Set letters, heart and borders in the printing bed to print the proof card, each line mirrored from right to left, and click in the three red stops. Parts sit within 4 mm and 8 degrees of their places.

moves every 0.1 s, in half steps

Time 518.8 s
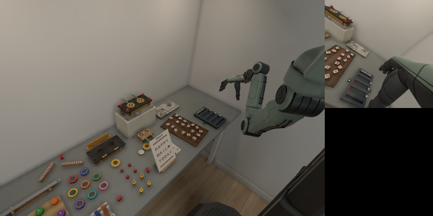C539 R629663501500600500437500578115t519487648i527625649m505626650r484626645e638667421

hold
Rm500498500
Ri497500500m500477498r500488501
Ri495500500m501448482r500451492
Ri494500499m502437455r502431465
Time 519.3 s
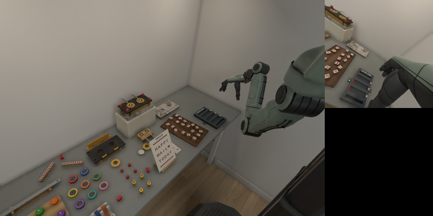C539 R629663501500600500437500578104t519487648i524625649m505596645r484604646e638667421

Ri495500499m502456451r503443438
Rm502483467r504475447
Rm501496487
Rm500499493r500500492
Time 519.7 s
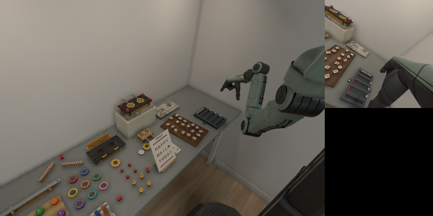C539 R629663501500600500437500578080t520487647i520620650m508553596r487548584e638667421

Ri500501500m500500494
R487510500t500503501i500498500m500500496
R467524503501500502500t500507501i500494500
R440544505500502503500t500510501i500492500
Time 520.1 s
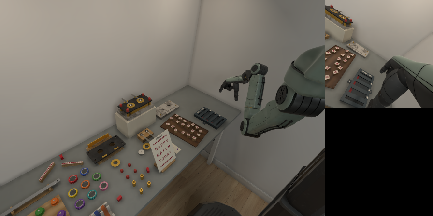C539 R626666501500600500437500578075t520490648i520616650m508553590r487548580e636668420

R416560503t500510500i500491499
R400570500497502500500t500510500i500491500
R395574499497502500500t500510500i500490500
R393576498t500511500i500490500
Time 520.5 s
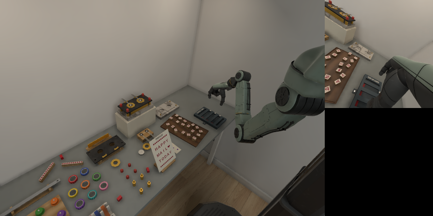C539 R605681502499600498439501579055t520504649i520604650m508553590r487548580e626673412

R392576496500502500500t500511500i500489500
R394576495t500511500i500490500
R393576493503504500500t500510500i500489500
R394576492t500510500i500489500
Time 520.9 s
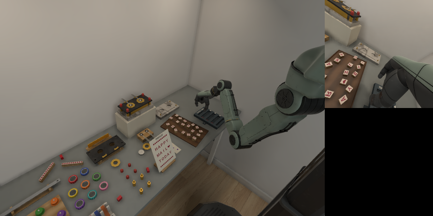C539 R582697501500600497440502580034t520518649i520590650m508552590r487548580e618676405

R399572491503504500500t500510500i501490500
R415560493506504501500t500510500i500495500
R437544494t500499500
R463526496t501511498i502485497m500500498r500501498
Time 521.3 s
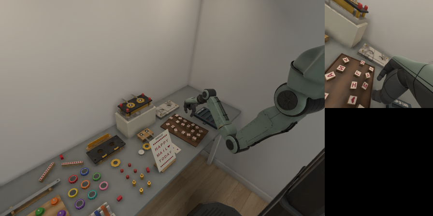C539 R565710500501600499442501581020t520528649i520582650m508552589r487548580e613677401

R486510498t500501500i500498500m500500501r500501500
Rt500504500m500500501r500500501
hold
hold
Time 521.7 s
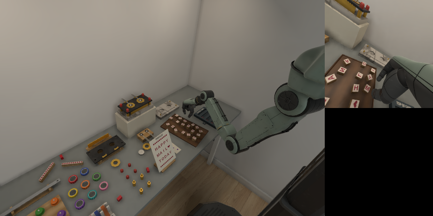C539 R562712499500600500442500581015t520532649i521578650m508552590r487548580e613677400

R500504500
R496528495502502499500
R494554492
R492560493
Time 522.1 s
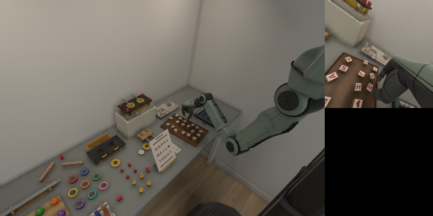C539 R561718498501600500442500582014t520532649i520579650m508552590r487548580e613677398

R495550497
R499536498
R500520500
R500508500
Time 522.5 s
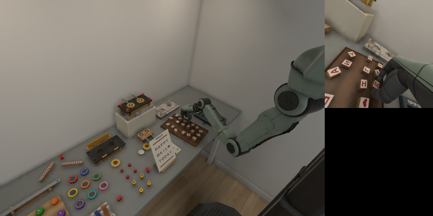C539 R560727498501600500442500582014t520532649i520579650m508552590r487548580e613678397

hold
hold
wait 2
R499502498t499503500i500497500
R498504497t499504500i500495500
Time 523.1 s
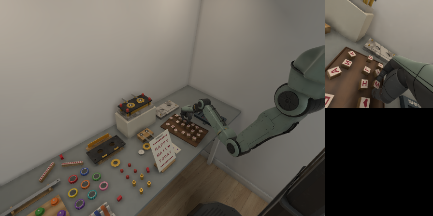C539 R560727498500600500442500582012t519534649i520578650m508552590r487548580e613678396

Rt500504500i501495500
Rt500504500i500496500
Ri500496499m500500499r500500499
Rt501508498i501491497m500500497r500500497
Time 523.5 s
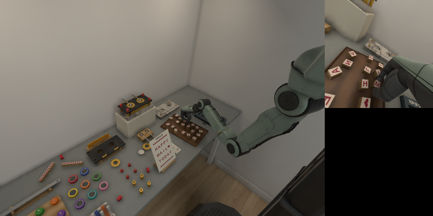C539 R560727498500600500442500582009t519536649i521575651m508552590r487548580e613678396

Rt501513496i502487496m500499496r500500496
R500496500t501514496i502487496m500500496r500500496
R500476500t501515496i502486496m500500496r500500496
R501452502t502514496m500500496r500500497
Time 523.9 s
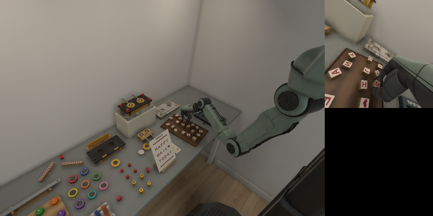C539 R560724498500600501442500582008t519537649i521574650m508553584r487548574e613678396

R513426507500498503500m500500496r500500497
R531412514m500500496r500501497
R564426529496496498500
R592452542495492497500m500500496r500501497
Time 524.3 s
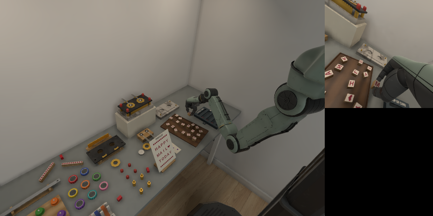C539 R567709501500600500441500581007t519537648i521574650m508553580r487549571e614677401

R605478549493490498500
R612496551492490496500
R614504550493490495500m500501498r499502499
R611508547496490495500
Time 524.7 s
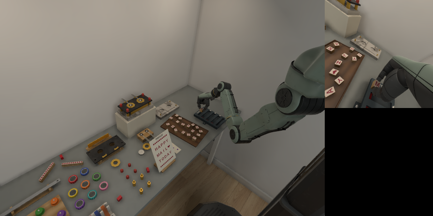C539 R595707513503600495434506575008t519537648i521574650m508553576r486551568e621672413

R610510545496490495500
R610514545496492495500
R602522544498492494500
R588532537499494496500
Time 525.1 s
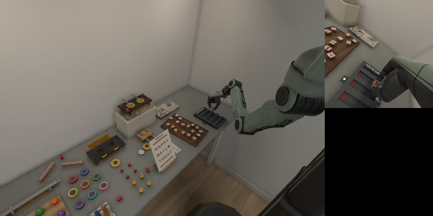C539 R618711522506600493429510570008t519537648i521574650m508554575r486552568e630666423

R552540520500496497500
R517542505
R500526500
R497508500
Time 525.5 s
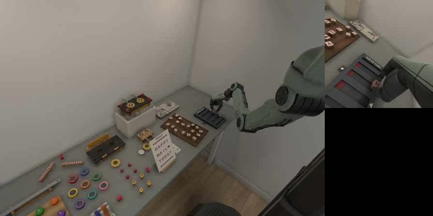C539 R622718524507599493429510569008t519537648i521574650m508554575r486552568e633664426

hold
hold
hold
R499516498502504499500
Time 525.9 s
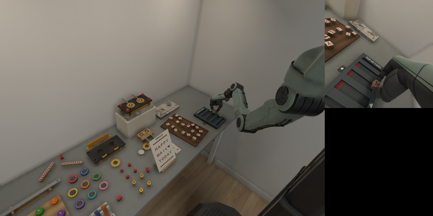C539 R622718524507600493429510570008t519537648i521574650m508554575r486552568e632664426

R498530501502506496500
R500528500
R500514500
R498506501
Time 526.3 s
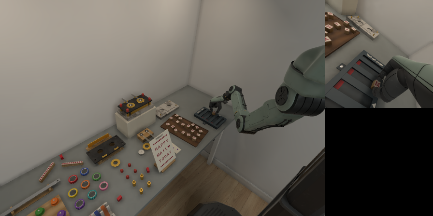C539 R622723524509599493431511571008t519537648i521574650m508554575r486552568e632665425

R497502502501502502500
R498502501505502506500
R500504497510500510500
R506504498510500510500
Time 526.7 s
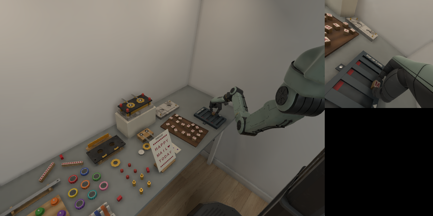C539 R622724524505600497431505572008t519536649i521574650m508554575r486552568e632667423

R507504499509500508500
R506504501
hold
hold
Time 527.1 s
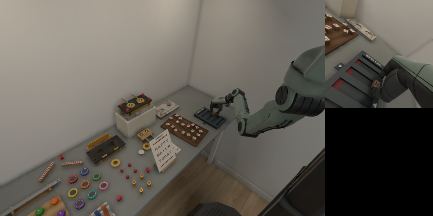C539 R623725524501600501431500572008t519536648i521574650m508554575r486552568e633668421

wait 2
R500500500t501507498i501493498
R500502500t500499500i500499500
Ri500501500
hold
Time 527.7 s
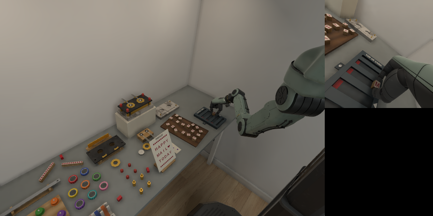C539 R623725524501600501431500572011t519534649i521575650m508554575r486552568e633668421

Rt501500500i500501500
Rt500499500i500501500
Rt500496500i499503500
Rt500497500
